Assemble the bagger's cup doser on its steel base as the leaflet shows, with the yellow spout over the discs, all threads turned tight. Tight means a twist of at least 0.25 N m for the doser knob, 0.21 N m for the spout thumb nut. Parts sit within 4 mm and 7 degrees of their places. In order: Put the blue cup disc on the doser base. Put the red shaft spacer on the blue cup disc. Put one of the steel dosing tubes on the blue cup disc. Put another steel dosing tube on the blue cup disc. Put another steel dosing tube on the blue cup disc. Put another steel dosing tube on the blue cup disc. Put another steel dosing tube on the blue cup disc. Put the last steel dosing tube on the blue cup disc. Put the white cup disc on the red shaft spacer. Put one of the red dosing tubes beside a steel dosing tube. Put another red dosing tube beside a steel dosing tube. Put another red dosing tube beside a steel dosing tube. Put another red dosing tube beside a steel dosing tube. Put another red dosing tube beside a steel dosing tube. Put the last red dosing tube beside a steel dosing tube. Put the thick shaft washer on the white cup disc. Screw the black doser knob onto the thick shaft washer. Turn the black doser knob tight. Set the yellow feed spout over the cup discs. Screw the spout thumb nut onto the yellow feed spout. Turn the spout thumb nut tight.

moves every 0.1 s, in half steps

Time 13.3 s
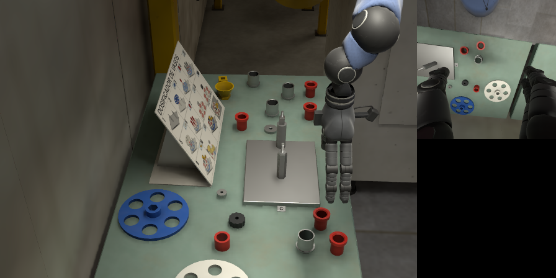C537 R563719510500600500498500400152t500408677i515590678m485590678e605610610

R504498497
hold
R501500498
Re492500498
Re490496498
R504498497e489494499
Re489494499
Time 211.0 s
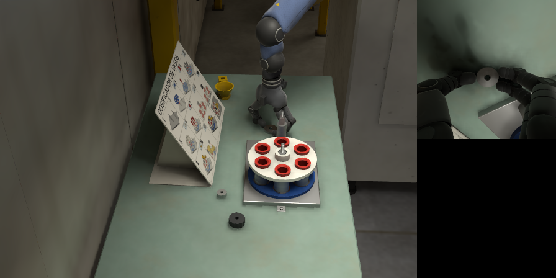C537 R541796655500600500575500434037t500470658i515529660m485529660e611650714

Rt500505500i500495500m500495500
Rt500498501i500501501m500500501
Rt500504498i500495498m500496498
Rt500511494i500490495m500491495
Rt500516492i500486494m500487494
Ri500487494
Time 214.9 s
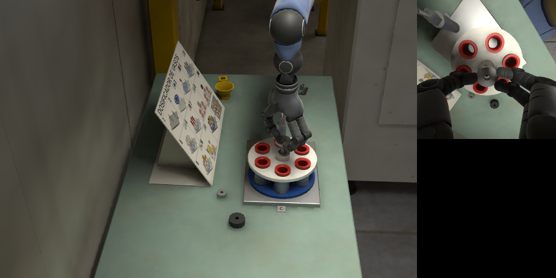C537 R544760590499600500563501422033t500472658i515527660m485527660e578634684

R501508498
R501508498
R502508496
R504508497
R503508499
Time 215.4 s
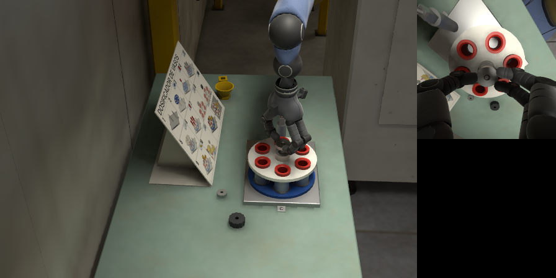C537 R544763590499600500563501422033t500472658i515527660m485527660e578636684

R503508499
R504508497
R502508496
R501508498
R503506499
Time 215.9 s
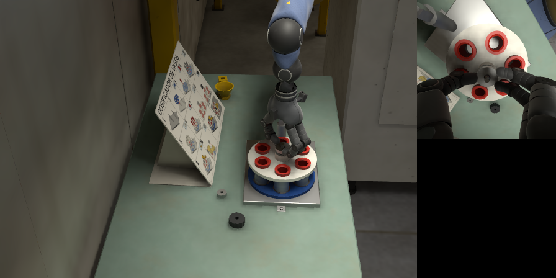C537 R544766590499600500563501422033t500472658i515527660m485527660e577638684

R504506497e500504500
R502508496e501506503
R502508496e501506503
R503504499
hold
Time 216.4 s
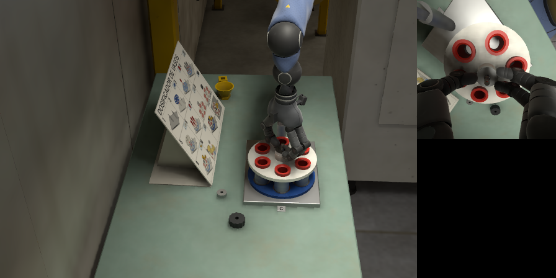C537 R544769590499600500563501422033t500472658i515527660m485527660e577639684

hold
Rt500509496i500492497m500492497
R502500496500502500500t500503499i500498499m500498499
Rt500499500i500501500m500501500
R503500499500502500500t500497500i500503500m500503500
R503500499500502500500t500496500i500504500m500504500
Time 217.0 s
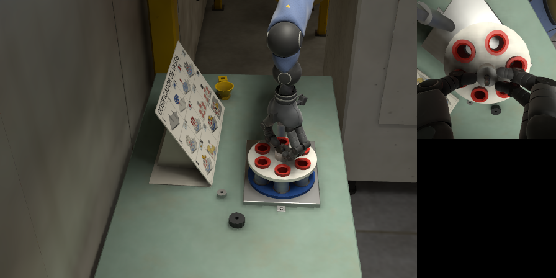C537 R544769591499600500562501421035t500470658i515528660m485528660e577639684

R502498496500502500500t500495501i500505500m500505500
R502496496500502500500t500495500i500505500m500506500
R502492496m500504500
R501478498500498500500t500498500
R500464496500494500500
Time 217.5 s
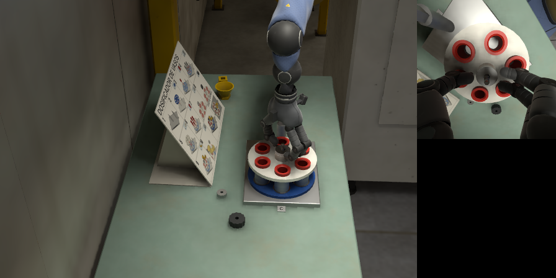C537 R544767590499600500561500421047t500464658i515534660m485534660e577638684

R489464481500486500500
R477474465500480500500
R468490454500472500500
R464504450501466498500e465498453
R464512450502464501500e463500447
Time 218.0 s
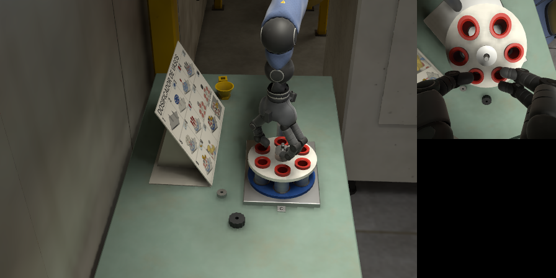C537 R537763582500600500577500436048t500464659i515535660m485534660e571635676

R464514450502464501500e465504448
R466514451500464500500e468506450
R468514450499464502500
R466514451499464502500
R466518451499464502500
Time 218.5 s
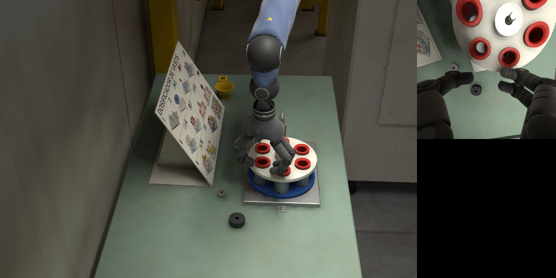C537 R527767569500600500594500466048t500464659i515535660m485534660e562636660

R466520451499464502500
R468520452499466502500
R467522453499466502500
R467524453499464502500e475508440
R468526454500464500500
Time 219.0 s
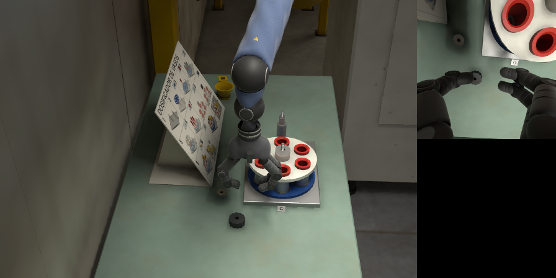C537 R517774556500600500600500500048t500464659i515535660m485534660e554638645

R470528455499464502500
R472534460499464502500
R475534464499466502500
R483534474499478502500
R492530485499488502500
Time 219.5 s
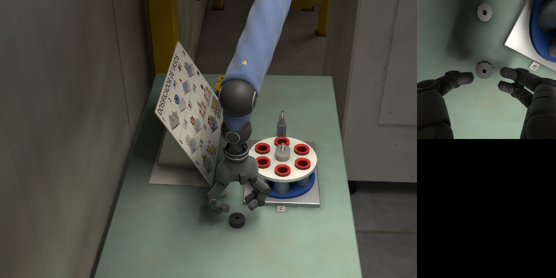C537 R510784546501600500595499530048t500464659i515535660m485534660e550642632

R497522492
R502514496
R503506499
R501502498
hold
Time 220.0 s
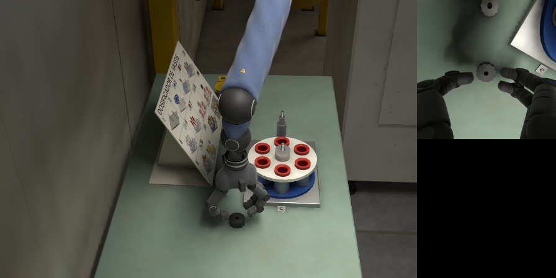C537 R509788545500600500595500532048t500464659i515535660m485534660e549645630

hold
hold
R500510496t500498503i500502503m500502503
R500524496502500501500
R499528497t500499501i500501502
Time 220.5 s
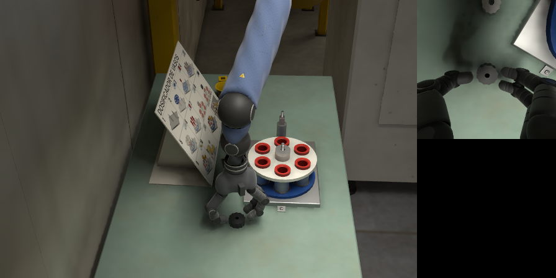C537 R509791545500600500595500532052t500462661i515537663m485536663e549647629

R501522498t500500501
R504516497
R504510497
R501504498
R501500498
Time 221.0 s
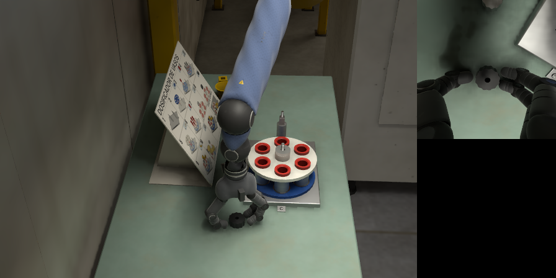C537 R509795545500600500595500532052t500462662i515536663m485537663e549651628

hold
hold
Rt500509497i500492497m500492497
Rt500502498i500498499m500498499
Rt500507497i500495499m500495499
Rt500511493i500491495m500491495
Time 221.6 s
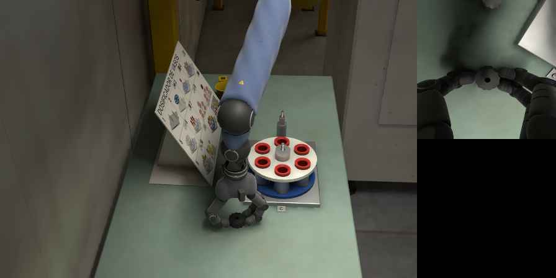C537 R509795545500600500595500532041t500468659i515532661m485532662e549651628

Rt500503499i500493499m500492499
Rt500503500i500498499m500498499
Rt500508498i500494498m500495498
Rt500516494i500490496m500491496
Rt500518492i500487494m500487494
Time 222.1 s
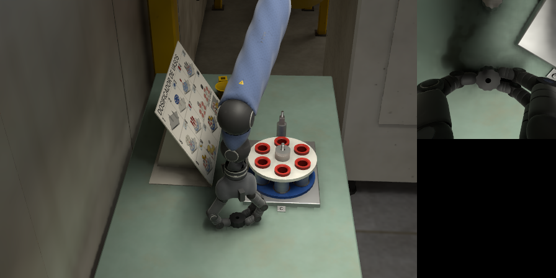C537 R509795545500600500595500532035t500472658i515530660m485529660e549651628

hold
R503486499500498500500
R503468499500494500500t500515493i500487495m500488495
R506452505500486500500
R512444512500474500500e504446511
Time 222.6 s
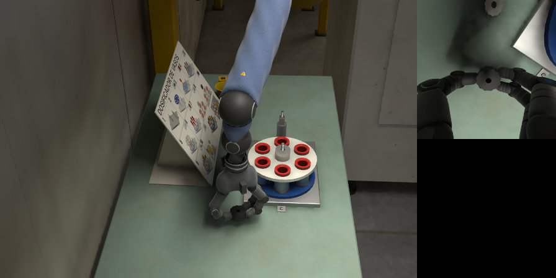C537 R510788546500600500592500539034t500473658i515530660m485529660e549646630

R519442520500466500500
R524444524500464500500t500514494i500488495
R528450531500462500500m500489496
R530452534501462498500
R531456537501464498500
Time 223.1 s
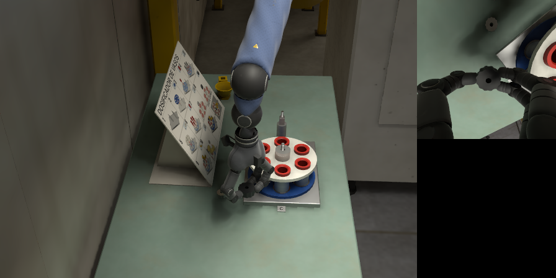C537 R517775555499600500573500569034t500473658i515530660m485529660e553630638

R533458538500464500500
R535460539500464500500
R537462539501464498500
R538464542501464498500e523456535
R539466545501464498500
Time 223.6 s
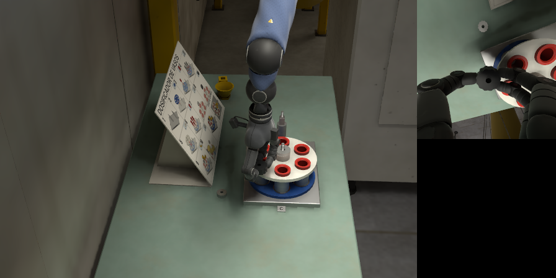C537 R526765567499600500545500589034t500473658i515530660m485529660e559618649

R539466545501464498500
R540470547501464498500
R541472548500464500500
R541472548500464500500e536496564
R543476549501464498500e538510571
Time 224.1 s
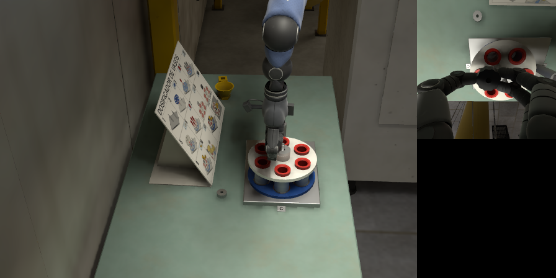C537 R537757580499600500511500599034t500473658i515530660m485529660e568610663

R542480551501464498500
R537488544502472501500
R528500531502484501500
R517510517501494498500
R506512505e503528517
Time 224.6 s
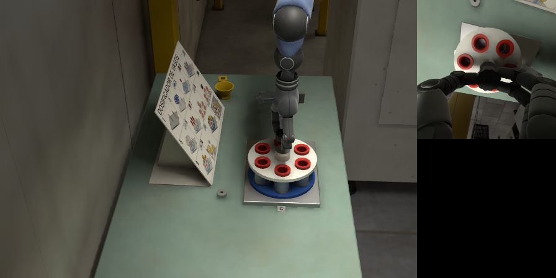C537 R544757590499600500493500600034t500473658i515530660m485529660e575610674

R502510501e501534516
R501506498e502530514
R504502497e501526512
hold
hold
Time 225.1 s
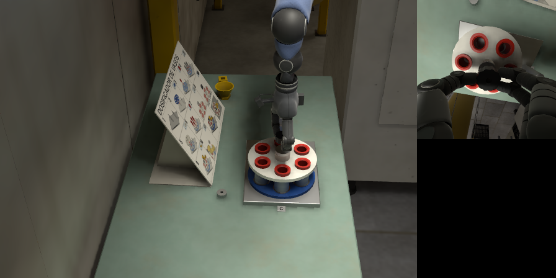C537 R544759590500600500494500600034t500473658i515530660m485529660e576616677

hold
hold
R501498498
R500500496502500501500
R502504496
R502506496
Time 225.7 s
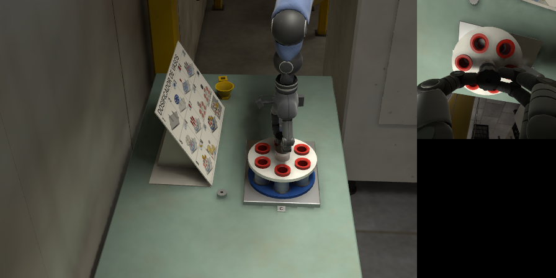C537 R544760590499600501494499600034t500473658i515530660m485529660e575616676

R501506498
R501508498
R504508497
R502508496
R501508498
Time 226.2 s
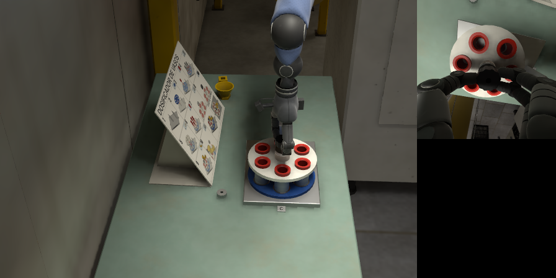C537 R544763590499600501494499600034t500473658i515530660m485529660e574618676

R501506498
R501504498
R501504498
hold
R501502498
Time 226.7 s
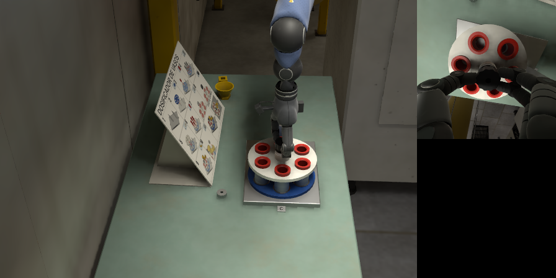C537 R544765590499600501494499600034t500472658i515529660m485529660e574620675

R501502498t500514493i500489496m500490497
R501502498
hold
R501498498
hold
R501498498
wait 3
R500498500500540500500
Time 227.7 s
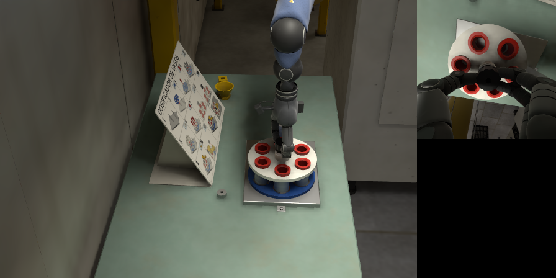C537 R544765590499600501497499600034t500472658i515529660m485529660e573620675

R502498501500580500500
R502498501500594500500e509522522
R504498502500596500500
R504498502499596502500
R505496503499594502500e510524520
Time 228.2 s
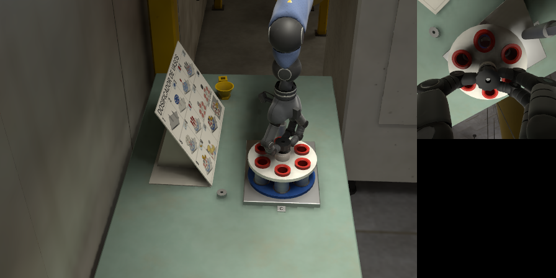C537 R544765590499600501576500565034t500472658i515529660m485529660e575626679

R505496503500594500500
R507498503500596500500e508520515
R508496502500596500500i500490496m500492497e507520512
R508496502500594500500i500491497e507522512
R508498502500594500500e507524512
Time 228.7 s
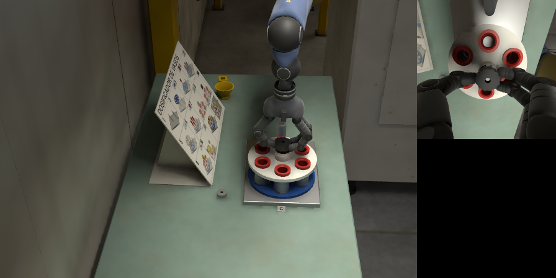C537 R544765590500600500598500481035t500472658i515529660m485528660e576631681

R509496500502596501500m500492498e506524511
R507498499502596501500e507524514
R508498497499594502500
R508496497499594502500e509522513
R508498497500596500500
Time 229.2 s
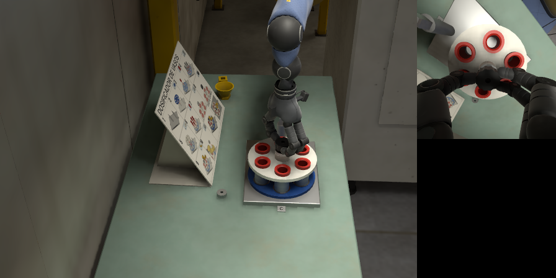C537 R544765591499600500546500411035t500472658i515529660m485529660e578636684

R506498496502594501500e501518503
R506498496502594501500t500514493i500492497m500493498
R505498494500596500500
R504498495500596500500e506518507
R504498495502594501500
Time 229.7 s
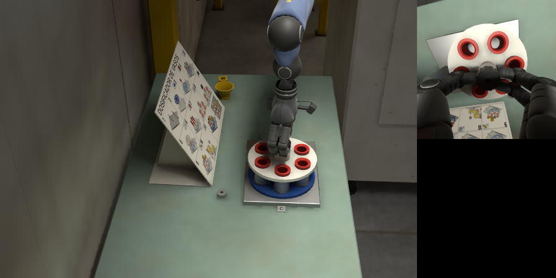C537 R544765591499600500459500409035t500472658i515529660m485529660e579641686

R503496495502594501500
R501498494500596500500e504518506
R500498496500594500500
R500498496500594500500
R499496497500596500500e501516503
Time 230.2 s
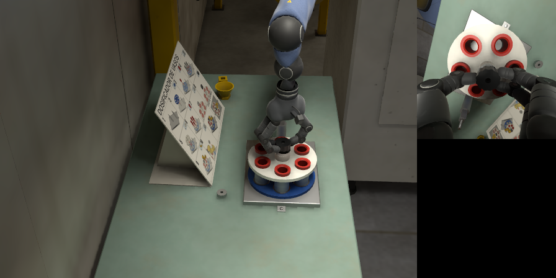C537 R545765590499600500403499475035t500472658i515529660m485529660e579646687

R499496497501570498500
R499498497501530498500
R498496499500508500500
hold
R501498498
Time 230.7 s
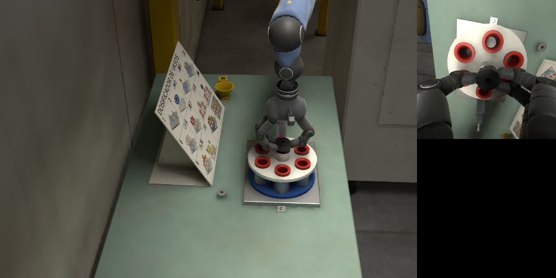C537 R545765590499600500400499498035t500472658i515529660m485529660e579647687

hold
R501496498
hold
hold
R501496498500500500500
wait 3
Rt500509495i500494498m500495498e498492499
R498498499501498498500t500502499i500498500m500499500
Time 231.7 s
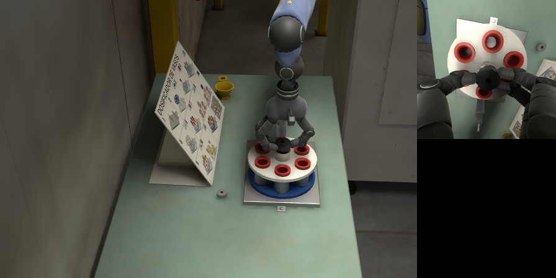C537 R545765590499600500400499498035t500472658i515530660m485529660e579646687

Rt500499500i500501500m500501500e495474496
R498496499501498498500t500498500i500503500m500503500e494466493
R499498497t500497500i500504500m500504500e497480496
R501498498500490500500t500496500i500505502m500506501
R501494498500458500500t500495501i500503501m500504501
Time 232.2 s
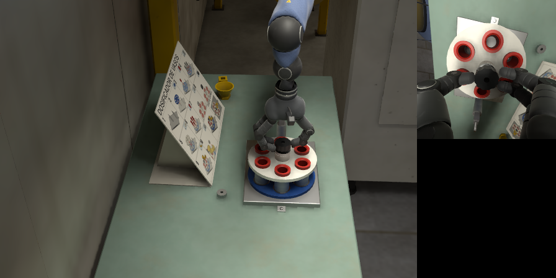C537 R544765591499600501400499490045t500466659i515534661m485534661e578641685

R504498497500424500500t500496500i500502500
R502496496500410500500t500498500e498486495
R502496496500408500500
R504496497501406498500e500484500
R503498499501406498500
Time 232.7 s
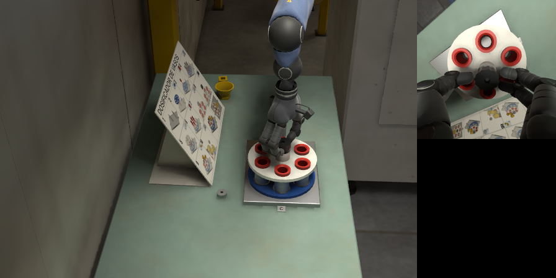C537 R544765590500600501443500418049t500463659i515535661m485535661e577637684

R501498498500408500500e498484495
R501498498500408500500
R504498497500406500500e498484495
R504498497500408500500e503498504
R501496498500410500500
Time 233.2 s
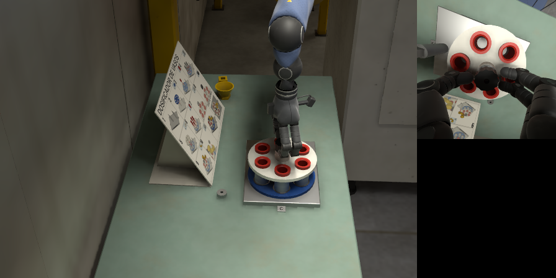C537 R545765590500600501527501404049t500463659i515535661m485535661e577633683

R501498498500410500500
R501496498500410500500
R502496496500408500500e497486492
R502498496500406500500
R502498496500408500500
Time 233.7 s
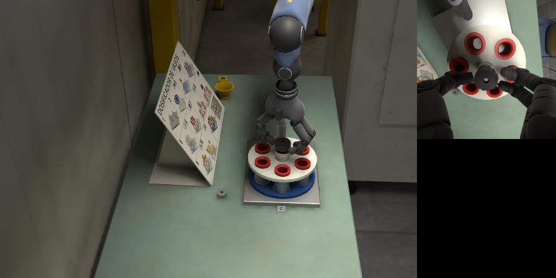C537 R544765590500600501591500459049t500463659i515535661m485535661e576630681

R503498499500408500500e500482496
R503496499500408500500
R502496496500406500500
R502498496500406500500e498482495
R501498498500408500500
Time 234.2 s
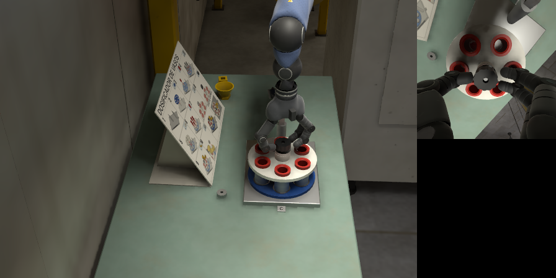C537 R544765590500600501589500545049t500463659i515535661m485535661e575625679

R501496498500408500500e497480492
R502498496500406500500
R501496498500406500500
R503498499500404500500e501478494
R502496496499402502500
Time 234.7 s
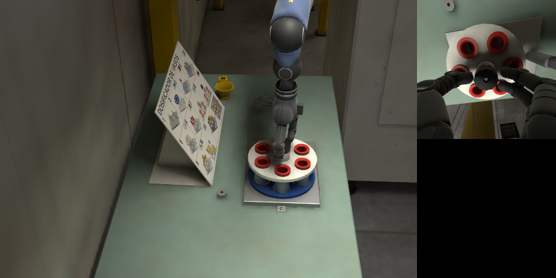C537 R544765591500600501519499598049t500463659i515535661m485535661e574619675

R502496496500402500500
R501496498500404500500e497480488
R503498499500404500500
R502498496500404500500
R504498497500404500500e496482485
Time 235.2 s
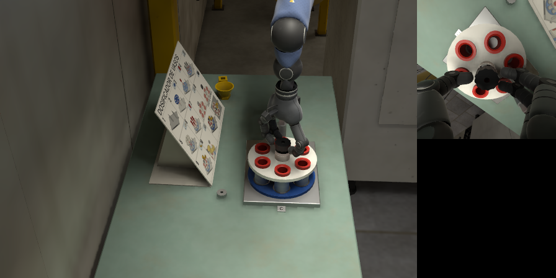C537 R544765590499600501433499574049t500463659i515535661m485535661e573613672

R502496496500412500500
R501496498500448500500
R501498498500484500500
hold
hold
R501496498t500505500i500495500m500496499
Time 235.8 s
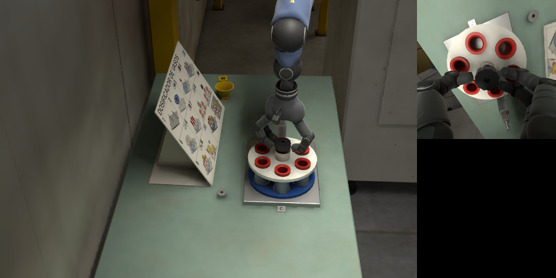C537 R544765591499600501413499549049t500463659i515535661m485535661e572610670

Ri500495500e506516516
R501496498500502500500i500496500m500496499e506532520
Rt500505499i500495499m500495499e506530520
R501498498500502500500i500497499m500497499
R501498498500510500500t500508497i500494498m500495498
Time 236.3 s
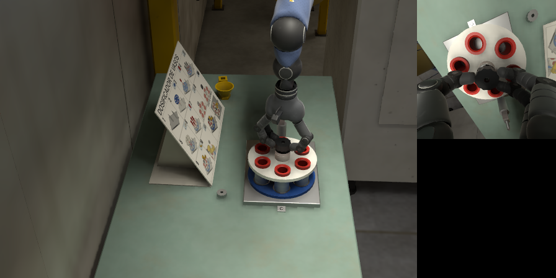C537 R544765591500600500413499550038t500468659i515529660m485529660e573614673

R501496498500542500500t500511495i500493496m500493497
R501496498502578501500i500493497m500494498
R501496498502596501500t500510496i500493497m500494498
R501496498500600500500m500495498e506522516
R500496500500598500500t500509497
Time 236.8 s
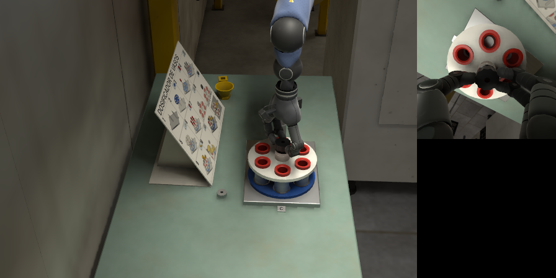C537 R544765590499600501464499593036t500470659i515528660m485528659e574619676

R500496500500596500500t500508497i500494498m500496499
R500496500500596500500t500507497i500495498
R502498501500594500500m500497499e505522513
R502498501500594500500i500496498
R502498501502594501500t500506497m500498499
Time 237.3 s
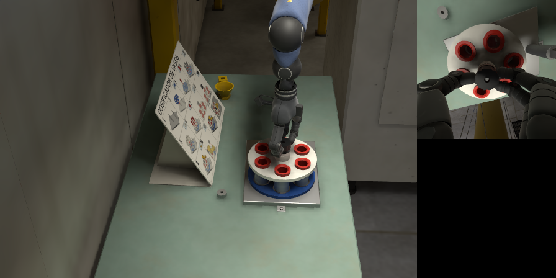C537 R544765590500600500551500586036t500470659i515528660m485528659e575625679

R502496501502596501500t500506498e507522514
R502496501500594500500i500497499
R504498502500594500500e508520515
R504498502500594500500
R504496500500594500500
